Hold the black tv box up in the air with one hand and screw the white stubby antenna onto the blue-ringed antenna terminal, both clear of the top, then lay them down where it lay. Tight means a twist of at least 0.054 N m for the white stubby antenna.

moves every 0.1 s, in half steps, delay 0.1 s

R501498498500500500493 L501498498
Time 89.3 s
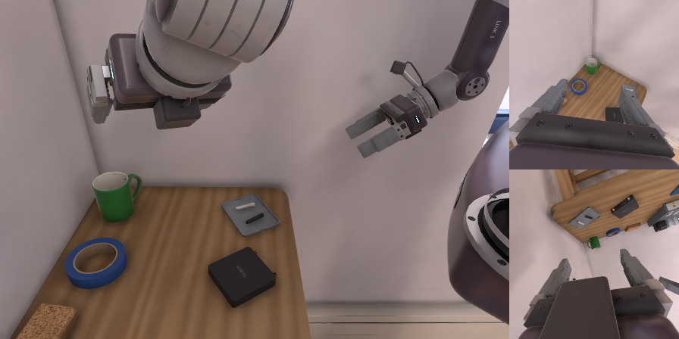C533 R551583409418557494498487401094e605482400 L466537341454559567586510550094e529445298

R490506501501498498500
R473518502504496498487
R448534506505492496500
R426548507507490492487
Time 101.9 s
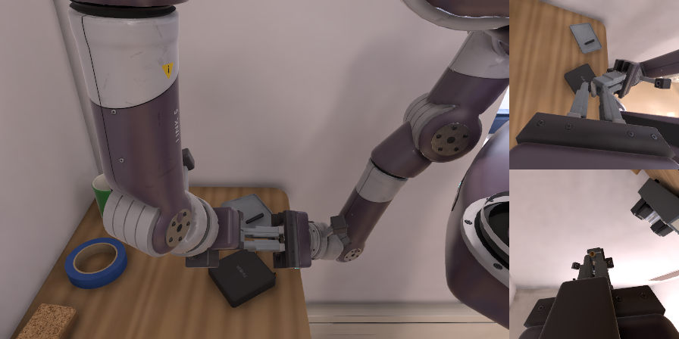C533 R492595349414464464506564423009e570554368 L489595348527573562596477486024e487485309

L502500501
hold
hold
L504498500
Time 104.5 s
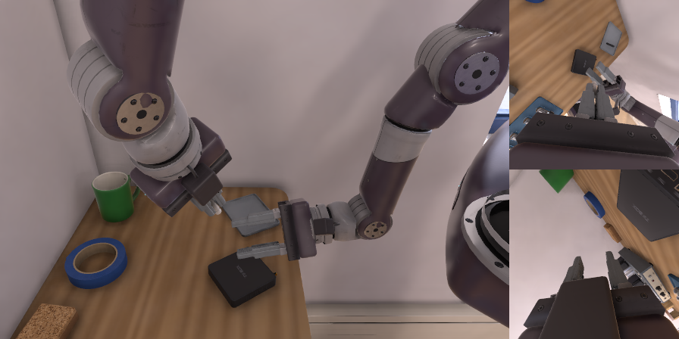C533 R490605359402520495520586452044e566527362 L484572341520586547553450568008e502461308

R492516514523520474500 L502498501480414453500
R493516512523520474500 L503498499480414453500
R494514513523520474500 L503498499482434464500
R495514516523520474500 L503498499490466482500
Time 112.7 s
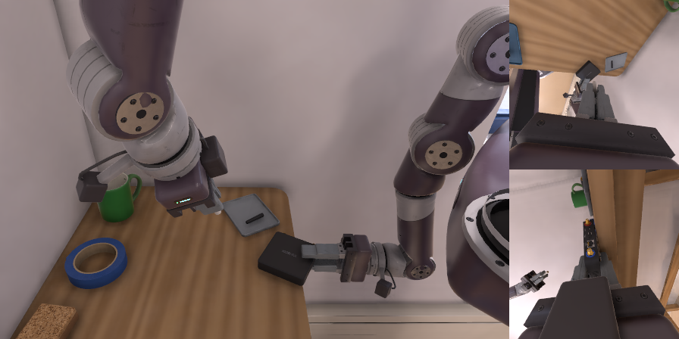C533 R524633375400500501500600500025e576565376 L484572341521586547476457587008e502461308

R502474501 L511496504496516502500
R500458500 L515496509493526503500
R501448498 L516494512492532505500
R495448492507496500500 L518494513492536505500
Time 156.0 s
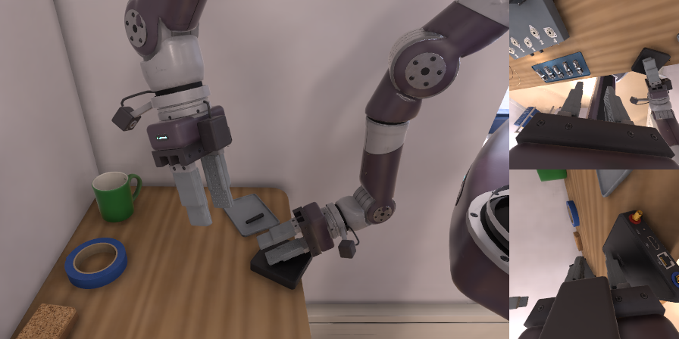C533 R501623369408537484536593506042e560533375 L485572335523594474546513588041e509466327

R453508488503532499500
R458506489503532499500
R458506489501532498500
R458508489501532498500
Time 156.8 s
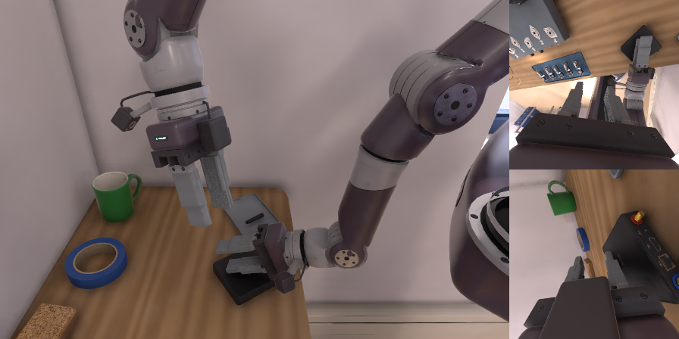C533 R483622364410536523535593491042e556536353 L485572335523594474546513588041e509466327

R495508497
hold
hold
hold
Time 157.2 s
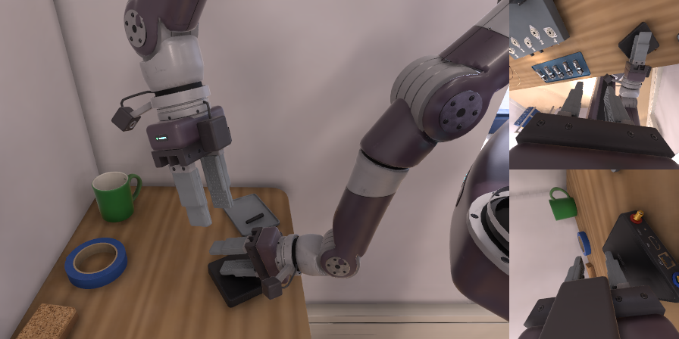C533 R482622364411537527535593489042e556537352 L485572335523594474546513588041e509466327

R498496499
R500482500
R508462502499498497500
R523446509499496497500
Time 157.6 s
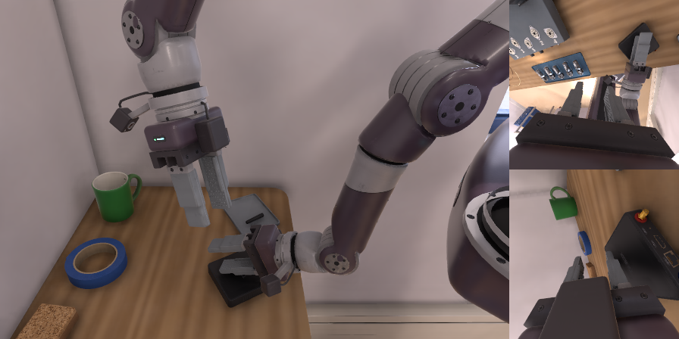C533 R481619364411538526537592489044e555532352 L484572335523594474546513588041e509466326

R543442521498494492500
R562444533498490487500
R572446539498486485500
R574448540496486484500
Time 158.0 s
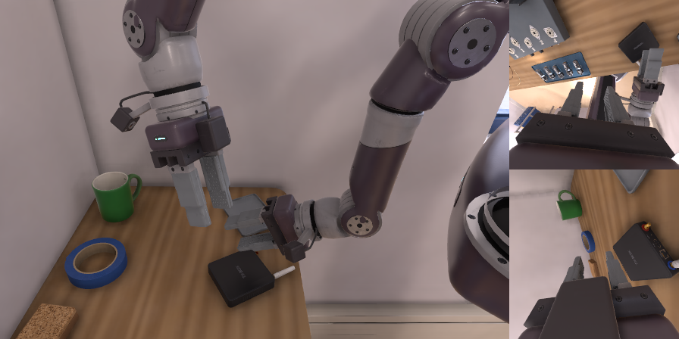C533 R491609368413544521543590491044e556519356 L484572335523594474546513588041e509466327

R574448540496486484500
R572450539496486484500
R559460531496488488500
R542472523498492492500
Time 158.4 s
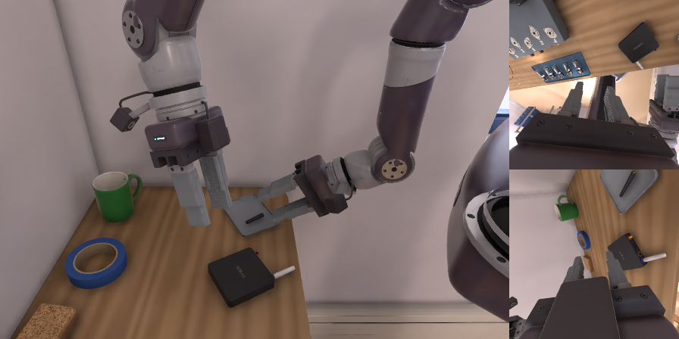C533 R506599377417555511554584494044e561501368 L484572335523594474546513588041e509466327

R523486512
hold
R503498499500500500500
hold
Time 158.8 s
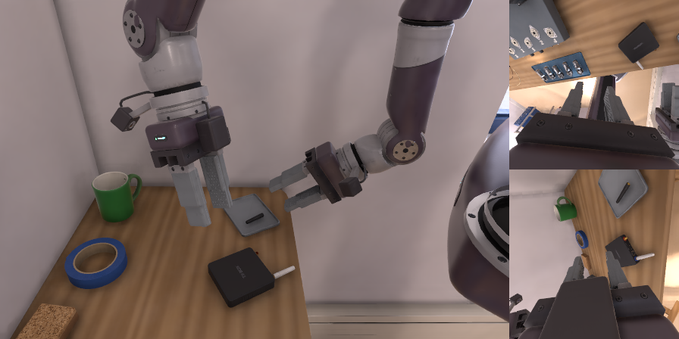C533 R509596379418557508557582495044e564495373 L484572335523594474546513588041e509466327

hold
hold
hold
hold
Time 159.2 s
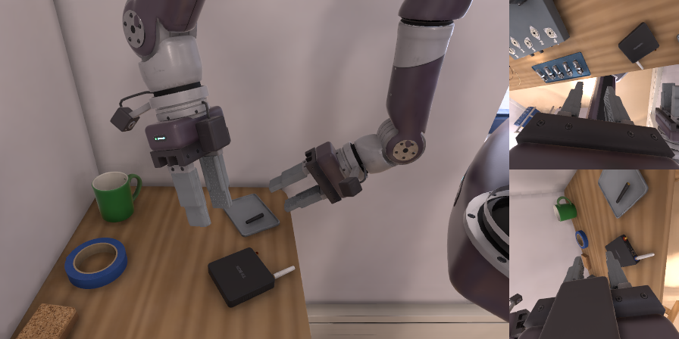C533 R509596379418557508557582495044e564495373 L484572335523594474546513588041e509466327

hold
hold
hold
hold
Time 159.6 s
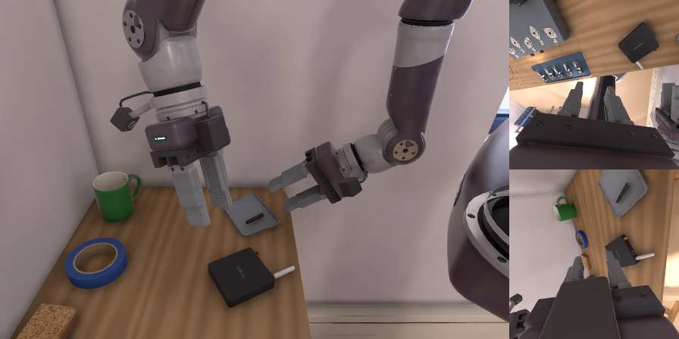C533 R509596379418557508557582495044e564495373 L484572335523594474546513588041e509466327

done
